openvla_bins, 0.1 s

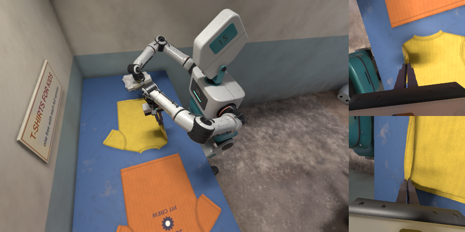R -169 -150 1193, 31 54 78, -91 40 9, 4. L -81 38 943, 12 61 79, -96 28 -8, 5. Base. Camera 858, 8 -65 -76

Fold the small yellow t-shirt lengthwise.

126 129 127 130 131 126 1 120 130 127 129 129 127 13 128 128 128
